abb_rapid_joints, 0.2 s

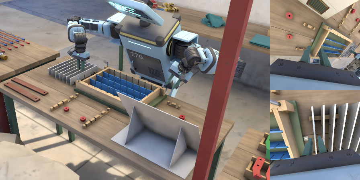R joints 108 79 -80 137 -92 91 49, 351 -330 70, 2 0 -100, 15 -99 0, 18. L joints 116 86 -66 120 122 -93 -129, 369 347 208, 0 -43 -90, 19 -88 43, 30. Torso joints 391. Base. Camera 1591 933 960, -72 -48 -51, -58 81 5
T_ROB_R: MoveAbsJ [108.0,79.4,-79.9,137.3,-92.1,90.6,49.2], vmax, fine, tool0;
T_ROB_R: g_MoveTo 18.5;
T_ROB_L: MoveAbsJ [116.1,86.2,-66.3,120.0,121.7,-92.7,-129.2], vmax, fine, tool0;
T_ROB_L: g_MoveTo 30.4;
Set_torso [390.7];
Set_base [0.0,0.0,0.0];

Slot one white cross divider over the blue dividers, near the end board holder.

T_ROB_R: MoveAbsJ [110.3,78.5,-82.1,136.3,-91.2,91.1,56.3], vmax, fine, tool0;
T_ROB_L: MoveAbsJ [116.3,86.2,-66.1,120.0,121.9,-93.0,-129.0], vmax, fine, tool0;
Set_torso [388.7];
Set_base [0.1,0.2,0.0];
